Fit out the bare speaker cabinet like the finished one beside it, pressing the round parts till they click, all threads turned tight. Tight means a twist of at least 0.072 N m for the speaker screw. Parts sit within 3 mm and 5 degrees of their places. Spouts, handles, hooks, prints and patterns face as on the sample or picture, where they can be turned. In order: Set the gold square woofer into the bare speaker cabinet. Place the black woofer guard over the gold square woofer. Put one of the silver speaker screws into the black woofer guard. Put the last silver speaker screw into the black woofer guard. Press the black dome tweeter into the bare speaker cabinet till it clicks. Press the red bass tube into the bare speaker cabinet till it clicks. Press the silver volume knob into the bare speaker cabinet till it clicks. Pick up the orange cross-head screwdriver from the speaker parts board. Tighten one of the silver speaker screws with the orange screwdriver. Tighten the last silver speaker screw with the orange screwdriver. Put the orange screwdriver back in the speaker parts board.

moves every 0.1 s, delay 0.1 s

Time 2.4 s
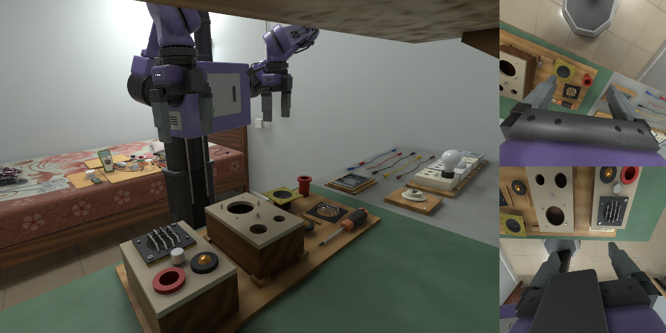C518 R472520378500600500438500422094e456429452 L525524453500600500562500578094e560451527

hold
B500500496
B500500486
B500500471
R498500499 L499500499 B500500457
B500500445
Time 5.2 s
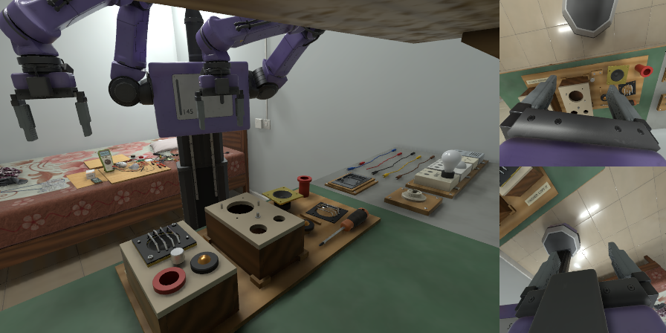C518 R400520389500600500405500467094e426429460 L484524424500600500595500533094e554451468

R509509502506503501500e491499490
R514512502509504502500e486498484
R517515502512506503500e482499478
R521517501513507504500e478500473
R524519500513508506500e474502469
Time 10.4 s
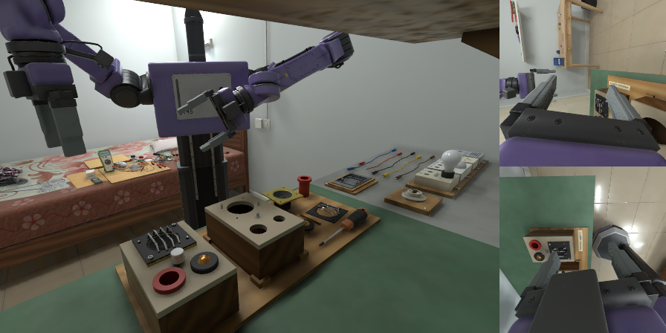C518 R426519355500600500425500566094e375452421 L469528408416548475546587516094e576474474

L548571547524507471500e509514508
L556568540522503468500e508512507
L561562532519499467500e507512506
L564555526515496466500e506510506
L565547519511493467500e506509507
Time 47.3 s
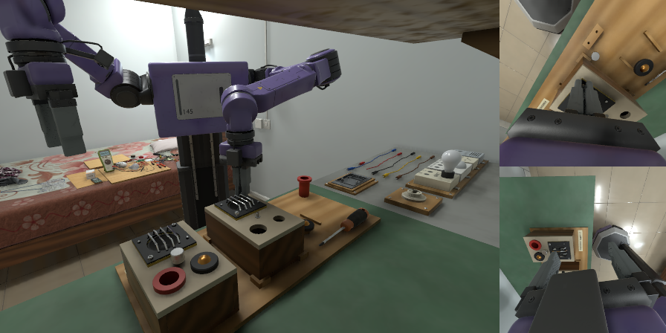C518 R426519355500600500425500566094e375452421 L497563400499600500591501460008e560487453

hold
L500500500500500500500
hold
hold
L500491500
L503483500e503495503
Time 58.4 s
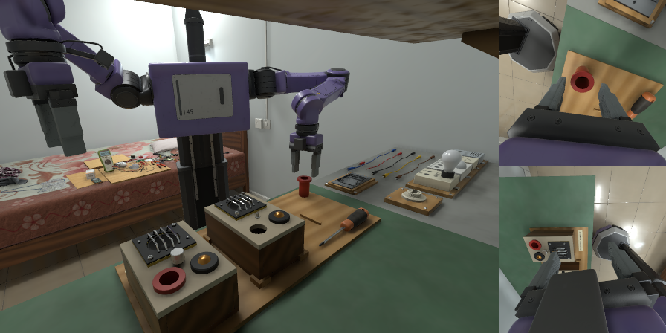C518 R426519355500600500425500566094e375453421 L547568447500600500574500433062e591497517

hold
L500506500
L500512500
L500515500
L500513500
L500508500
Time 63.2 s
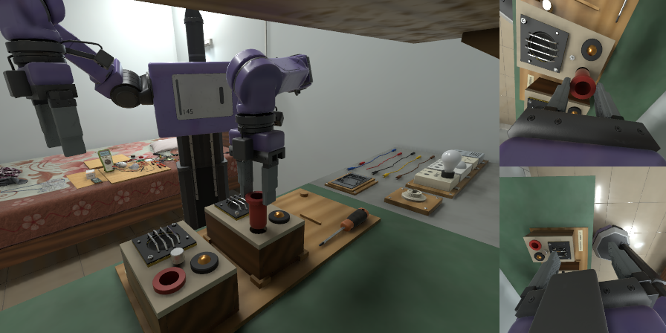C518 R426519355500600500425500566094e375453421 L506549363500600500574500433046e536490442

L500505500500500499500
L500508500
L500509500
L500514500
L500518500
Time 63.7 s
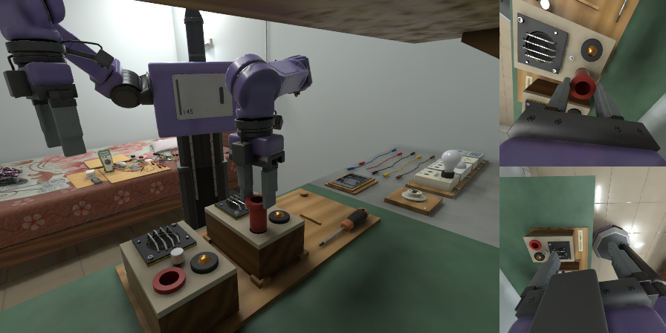C518 R426519355500600500425500566094e375453421 L506552363501600500574499433046e536492441

L500523500
L500525500
L500524500
L500520500
L500516500
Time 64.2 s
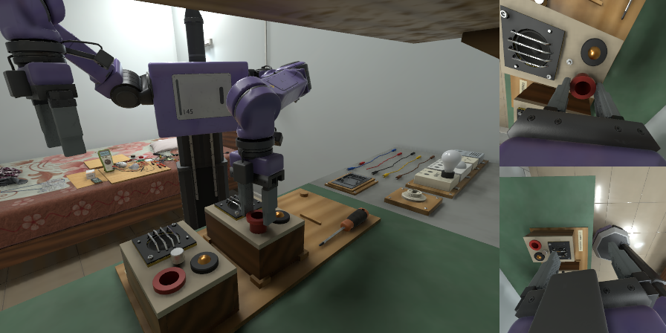C518 R426519355500600500425500566094e374453421 L506561363501600500574499433046e535496441

L500513500
L500509500
hold
hold
L500503500500500500500
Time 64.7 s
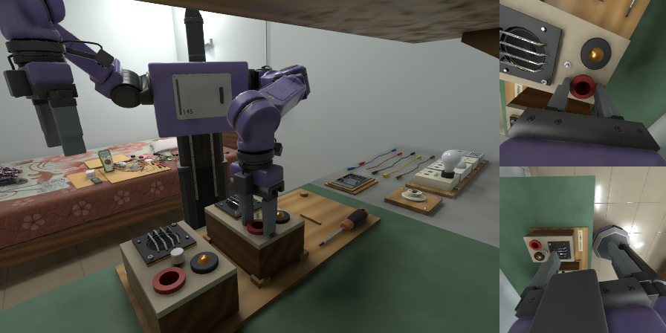C518 R426519355500600500425500566094e375453421 L506565363501600500574499433046e535497441

hold
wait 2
L500503501500500500510
L500503501500500500509
hold
hold
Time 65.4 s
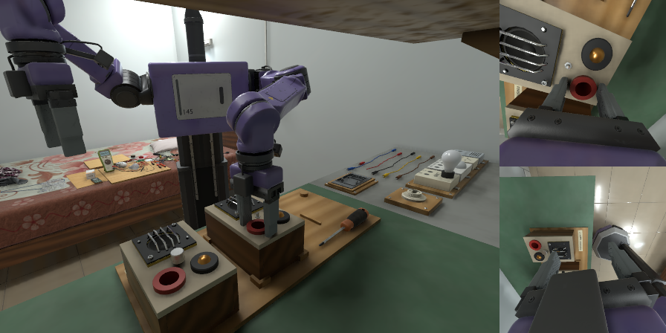C518 R426519355500600500425500566094e375453421 L506566363501600499574499433055e535497441

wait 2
L501497499e500502501
L501494499500500501500
L500491500
L500491501
hold
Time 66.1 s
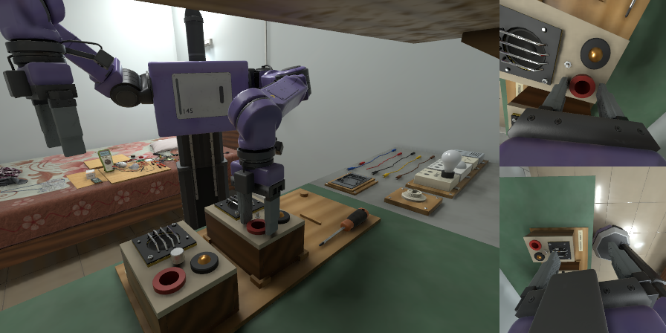C518 R426519355500600500425500566094e374452421 L506563363500600500574499433055e536497441

hold
L500499500
L500500500501500500473
hold
L500500500
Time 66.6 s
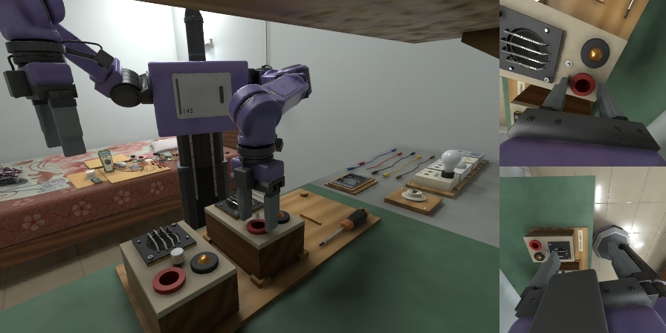C518 R426519355500600500425500566094e374452421 L506562363500600500574500433040e536497441

hold
hold
L500503500
L500506500
hold
hold
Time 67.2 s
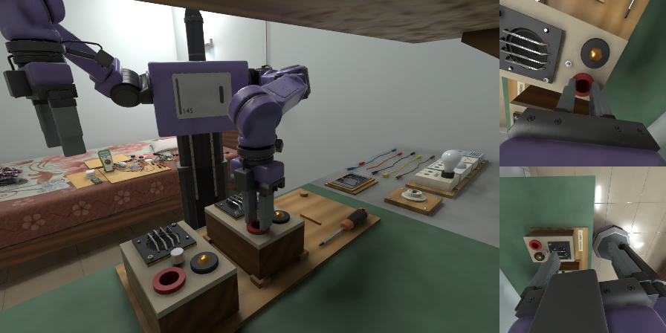C518 R426519355500600500425500566094e374452421 L506563363500600500574500433028e535497441

hold
L500503500500500500500
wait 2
L500506500
L500509500
L500512500
L500516500
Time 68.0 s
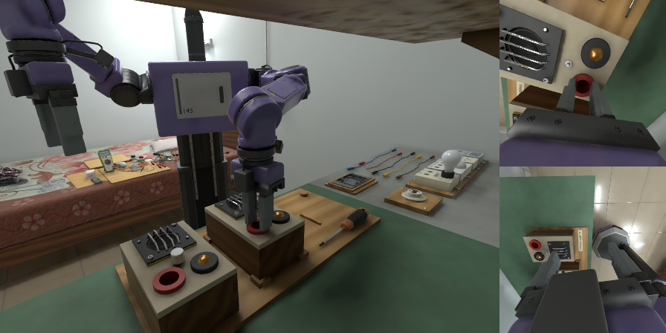C518 R426519356500600500425500566094e374452421 L506563363500600500575500433028e535497441

L500519500
L500521500
hold
hold
hold
L500512500
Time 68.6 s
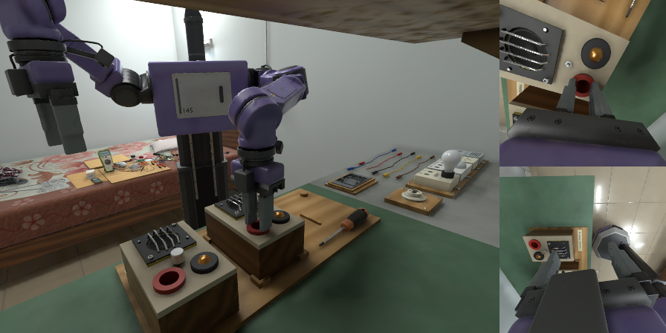C518 R426519356501600500425501566094e374452420 L506564363500600500575500433028e534498441

L500502500
L500490500
L500479503e510490503
L501472518498502501500
L501475537496504503500
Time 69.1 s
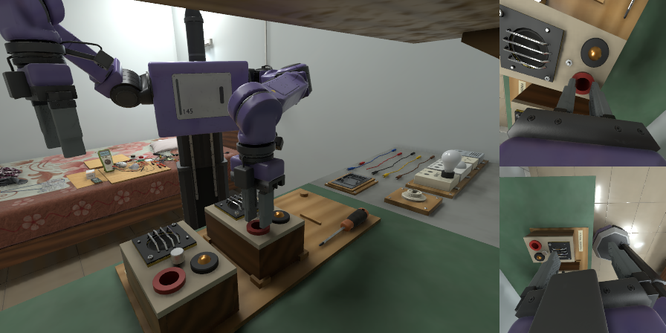C518 R426520355500600500425500566094e374452421 L506559364500600500574500433028e538495442

L502485555495505504500
L502494564495506505500e567487541
L501501568496506506500e560495543
L500505568496507506500e553500545
L500509568496507506500e546504545
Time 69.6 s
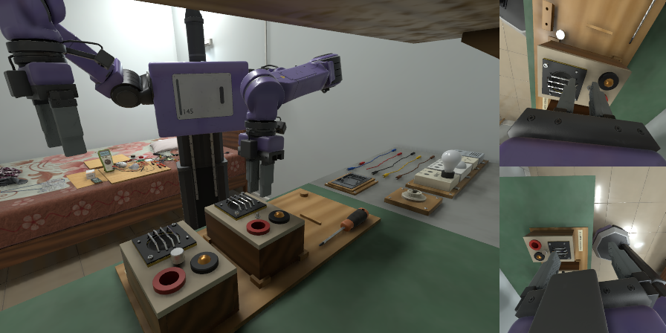C518 R426519355500600500425500566094e374453421 L508556386494600493569499428028e561489453

L500516565497506505500e539509543
L500527549498505504500
L500539530499503503500
L500547513
L500550505e500525500
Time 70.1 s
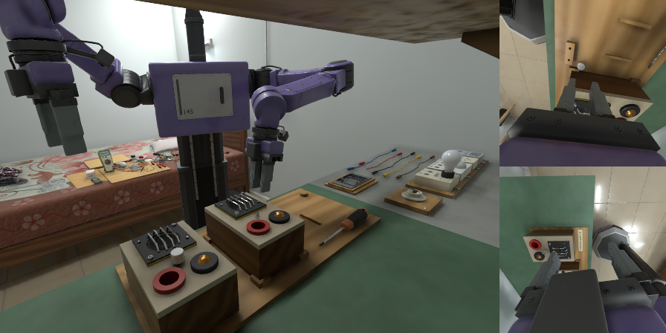C518 R426519355500600500425500566094e374453421 L509567407487599489564500423028e577495468

L500545502e498525498
L500536501
L500522501
hold
hold
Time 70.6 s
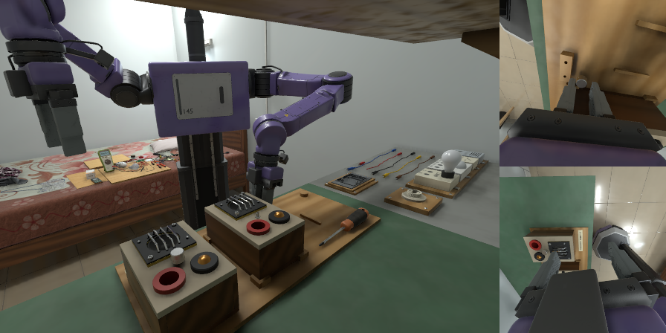C518 R426519355500600500425500566094e374452421 L509581408487599490563500423028e576502467

L500501500
hold
hold
L501503500
L501506500
L500509500
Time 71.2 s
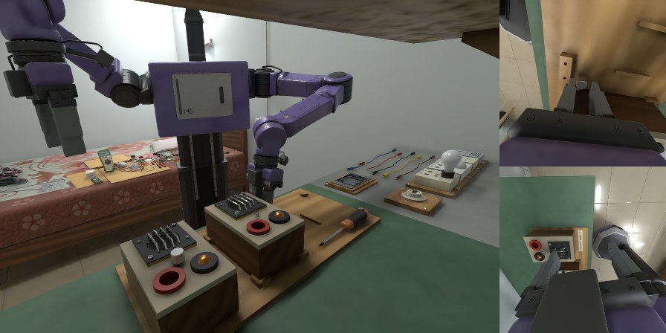C518 R426519355500600500425500566094e374452421 L509582408487599489564500423028e576503467

L500510500
L500510500
L500509500
L500506500
hold
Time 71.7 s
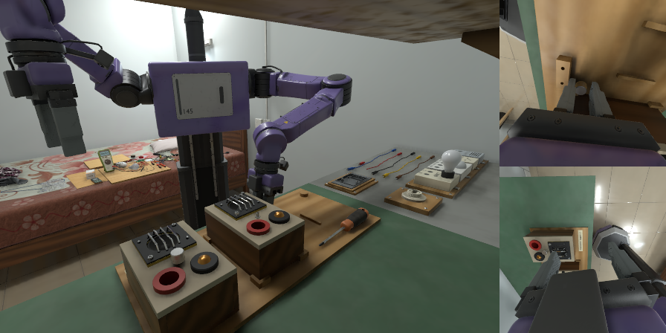C518 R426519355500600500425500566094e374452421 L509586408487599489563500423028e575504467

L500501500
hold
hold
L500500500500500500472
hold
hold
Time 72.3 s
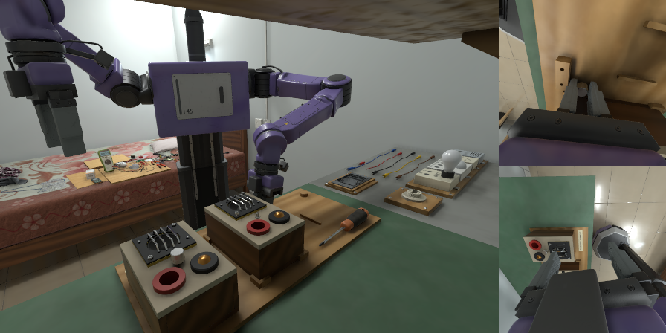C518 R426519355500600500425500566094e374452421 L509586408487599489563500423021e575504467

hold
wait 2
L500490500
L500479500
L500463500e505485505
L499453501
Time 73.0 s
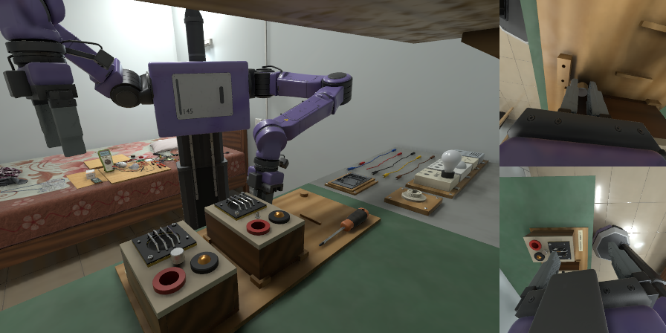C518 R426519355500600500425500566094e374452421 L509582407487599489564500423020e575503467

L500446501500501500500
L500443499500502500500
L500444494500509500500e499476500
L500448486500516500500e496483496
L500459473500522500500
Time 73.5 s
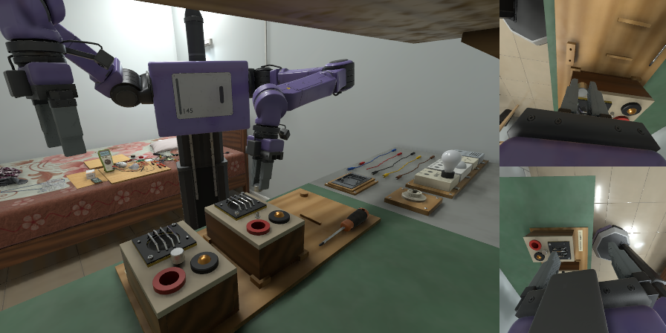C518 R426519355500600500425500566094e374452421 L509558406486598490557500418020e577491469

L500471460500524500500
L500485451500524500500
L500497446500524500500e469510464
L500508446500524500500e467517466
L501516449499524500500e465522467
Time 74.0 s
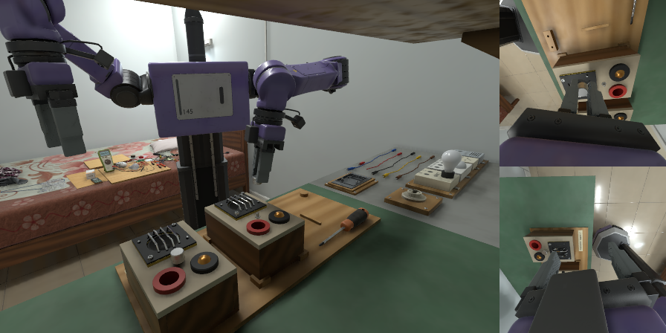C518 R426519355500600500425500566094e374453421 L508551387483598497525501403020e566492457

L501521460499521499500
L501522472498516499500
L501517485499509499500
hold
L500503498499501500500
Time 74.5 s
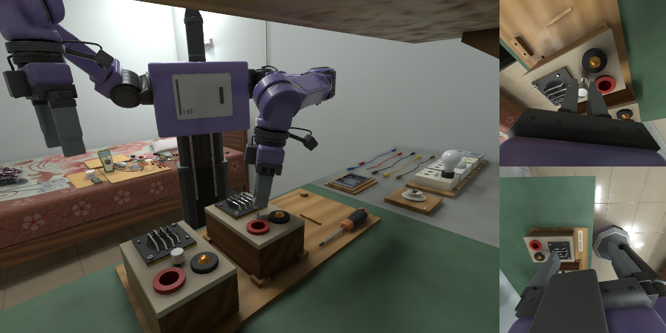C518 R426519355500600500425500566094e374453421 L508558375483599500504500400020e556498450

L500501500
hold
hold
L500503500
L500505500501500500500
L500508500
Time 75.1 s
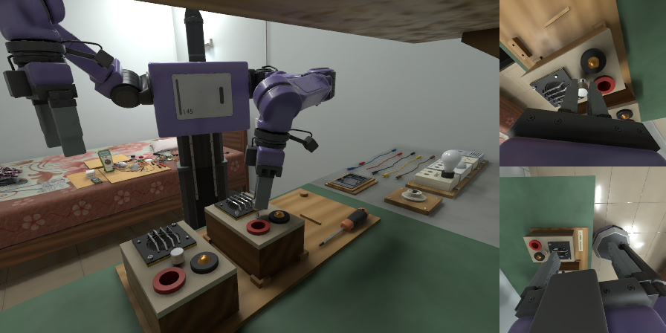C518 R426519355500600500425500566094e375453421 L508559375483599499503500400020e556499450

L500509500
L500510500
L501511500
L501511500
L500512500
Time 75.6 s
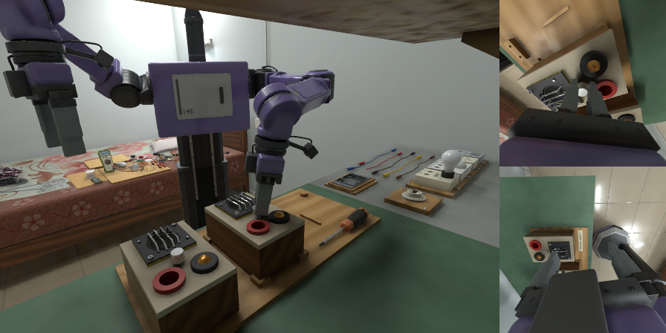C518 R426519355500600500425500566094e374453421 L508562375483599500503501400020e555500449

L500513500
L500516501
hold
hold
hold
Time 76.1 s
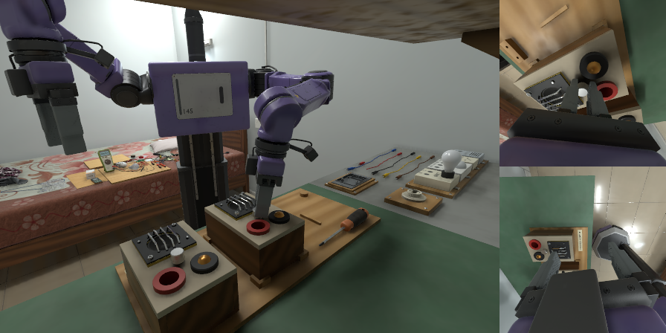C518 R426519356500600500425500566094e374453421 L508563375482598499503499400020e555501449

L501511500
L501506500e499506500
L501502500e500503501
L500498500
L500497500
hold
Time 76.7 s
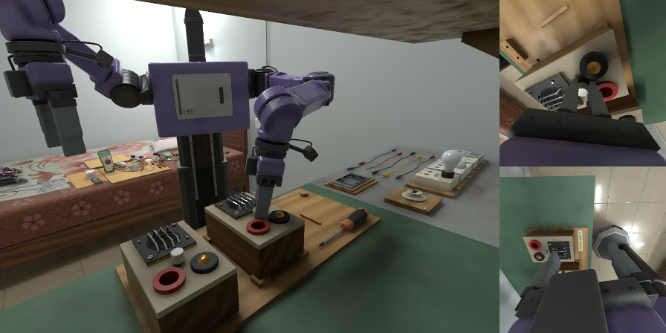C518 R426519355500600500425500566094e374453421 L508563375483598499503500400020e556501449

hold
hold
L500497500500500500510
L500497500500500500507
hold
hold
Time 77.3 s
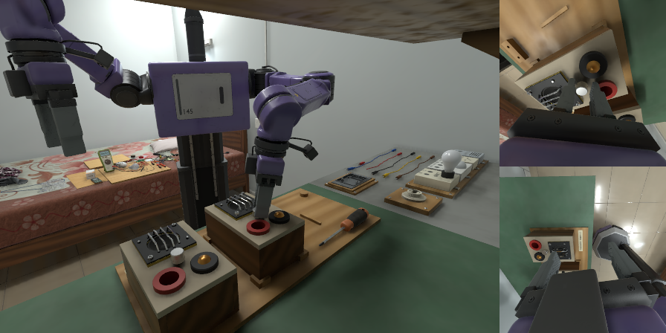C518 R426519355500600500425500566094e375452421 L508562375483599500503500400027e555501449

hold
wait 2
L500492501
L502484502500499500500
L514481506501496499500
L527485511501491498500
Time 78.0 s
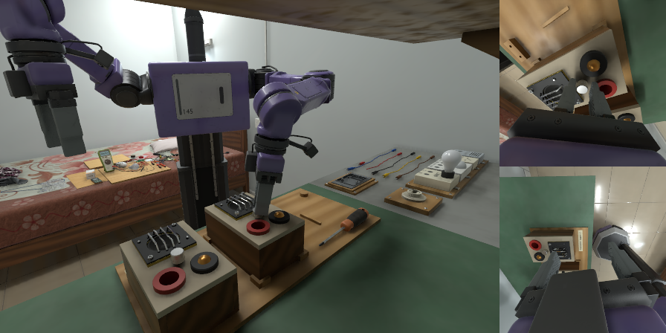C518 R426519355500600500425500566094e375452421 L508560375483599500503500400027e556500449

L542494517502487497500e527493520
L552502521502484496500e532498526
L557508523502483496500
L558511523502483495500
L557513523502483495500
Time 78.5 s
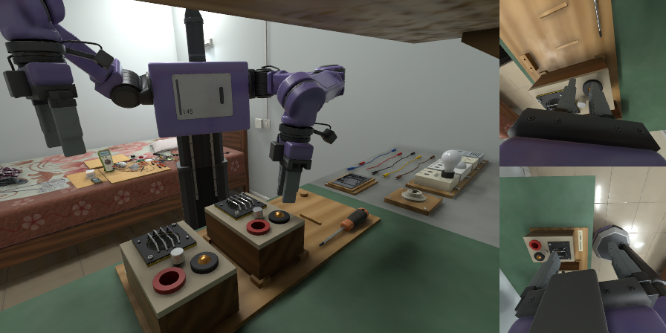C518 R426519355500600500425500566094e374453421 L525558381488599499521502402027e567497457

L557515523502483495521e524501528
L557517524502482495500e522504529
L556518524502482495500e519505527
L554520523502483496500e516506525
L550521521502484496500e513506522
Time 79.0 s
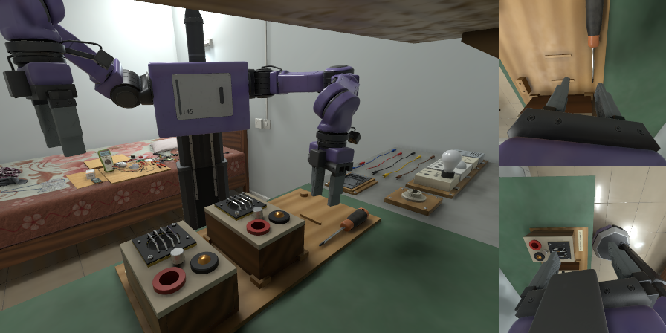C518 R426519355500600500425500566094e374453421 L552565390496600499548501412048e579497471

L540521517502487496500
L528518512501490497500
L515512506501494498500
hold
hold
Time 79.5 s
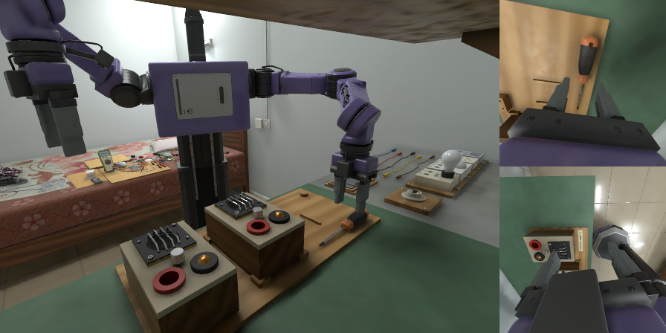C518 R426519355500600500425500566094e374452421 L565572395500600500561500421048e582499476

L500500500
hold
hold
L500507500
L500514500499499500500
L501522500
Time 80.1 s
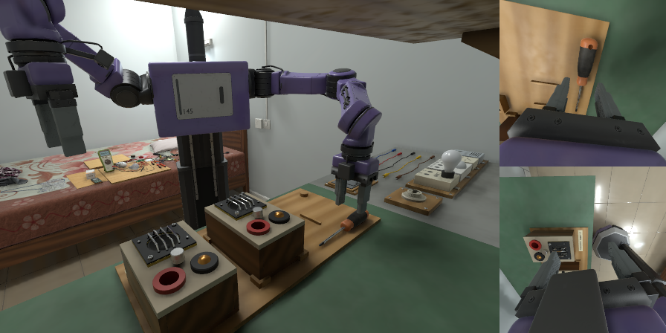C518 R426519355500600500425500566094e374452421 L566574396500600501561500421048e581499476

L501524500
L501526500
L500526500e497513497
L500522500
L500517500
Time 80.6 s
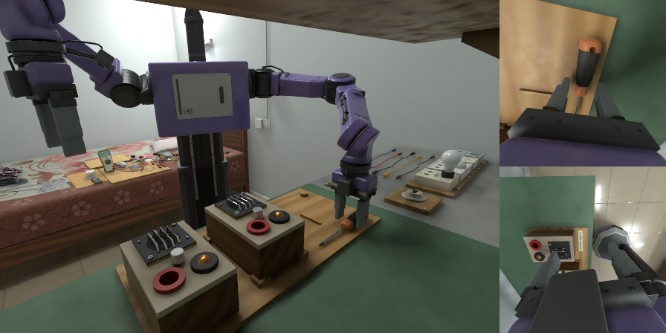C518 R426519355500600500425500566094e374452421 L566585395500600500562500422048e580504474

L500510500
L500505501500499500500
hold
L500500500
hold
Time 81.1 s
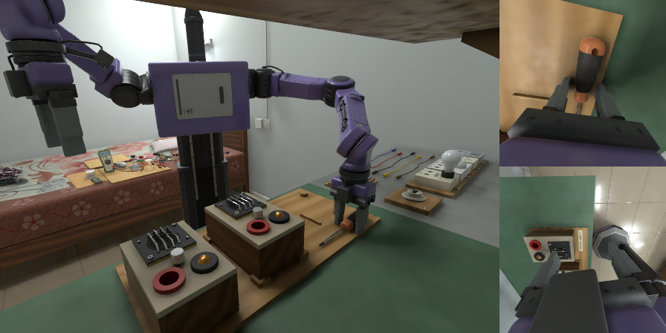C518 R426519355500600500425500566094e374452421 L566588396500600500563500422048e580505474

hold
L500500500500500500460
L500500500500500500460
L500500500500500500466
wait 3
L500490500499502497500
L501479500499505494500
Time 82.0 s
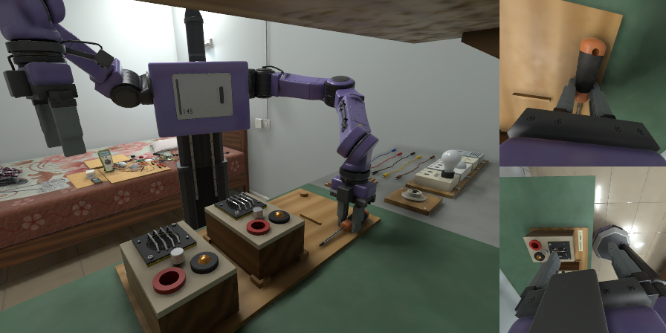C518 R426519355500600500425500566094e374452421 L566588395500600500563500422029e580505474

L501467499499509489500
L501460499499512485500e502482500
L499456498499513481500e501481500
L498455497499514480500
L495455496499514480500
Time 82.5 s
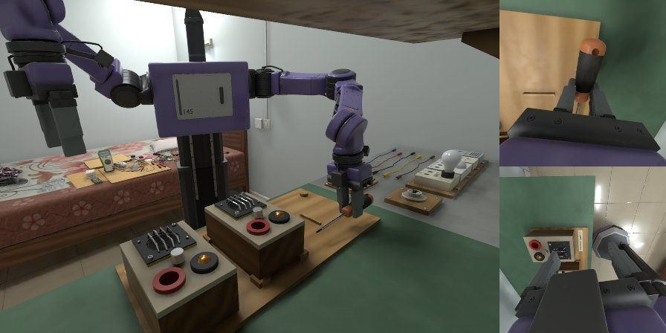C518 R426519355500600500425500566094e375453421 L566575395516599497552489415029e581499475

L492456495499515480500
L489457494499515480500
L486458493499515480500e492482489
L483459491499514480500
L480461490499514480500
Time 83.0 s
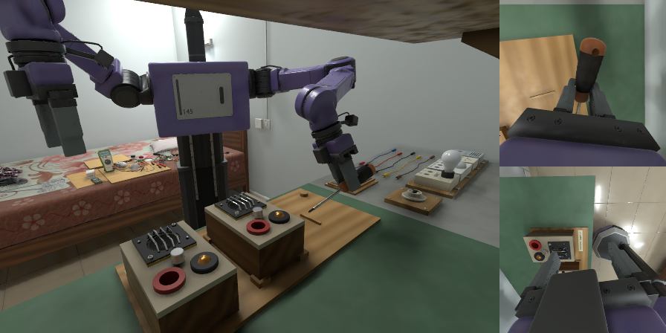C518 R426519355500600500425500566094e375453421 L563557393542590487527474407029e579490472

L477463489499514480500
L474465488499515480500e483484481
L471467487499515480500
R501500501500500500460 L469470486498515480500
R510500502 L467473486498515480500
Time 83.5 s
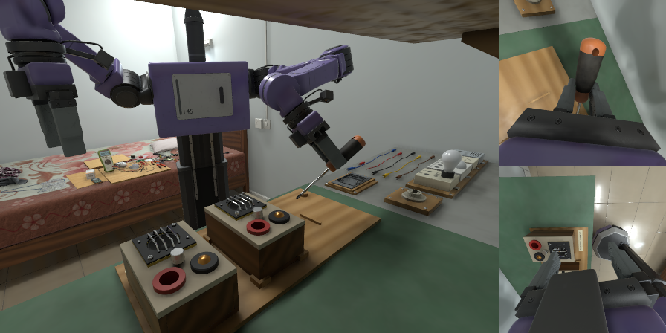C518 R426519355500600500425500566094e375453421 L552540388563572472495468405029e571481464

R522500504 L465475485498515480500e474486478
R539500506 L463478485499515480500e472489477
R553500508 L462480485499515480500e470492477
R562499509 L461483484499515480500e469493478
R566500510 L460485484498515481500e468495479
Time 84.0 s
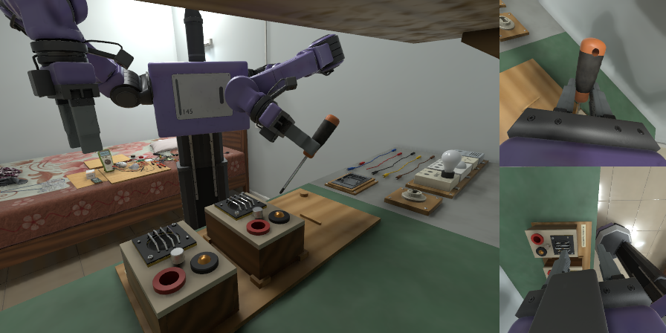C518 R436519356500600500425500566054e382451419 L538531383573553457468470410029e561477456

R566499511 L459487484498515480500e468497480
R566500511 L458489484498515480500e467499481
R566500511 L458491483499515480500e467502482
R566500510 L457494483499515480500e467505483
R566500510 L457496484499515481500e467507484
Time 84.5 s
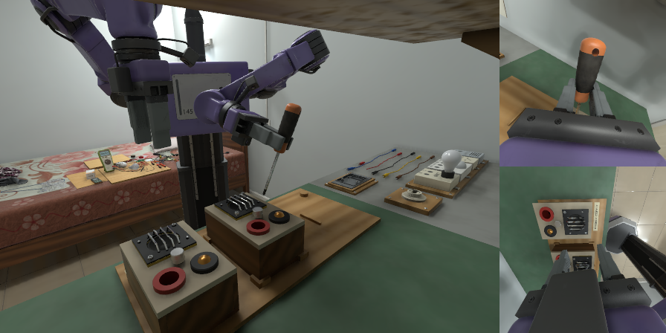C518 R464519359500600500425500566054e403451415 L520525377574529439442481421029e547476448

R563500510 L457499485498515481500e469508486
R553500509 L462503487498513483500e472510488
R539500506 L469506489499511485500e478510491
R523499503 L481505493499507490500
L490503497500504495500
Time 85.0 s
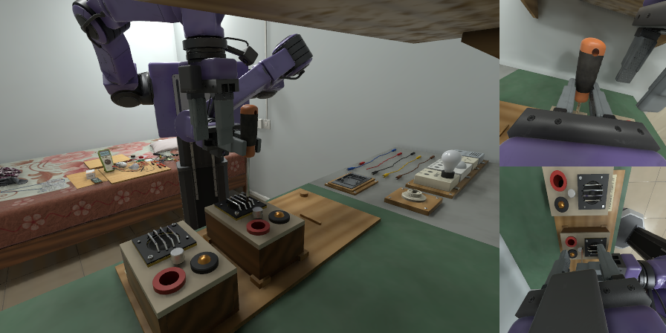C518 R489520362500600500425499566054e424457415 L503526371565509425425496434029e534479443

hold
hold
hold
hold
R504500506
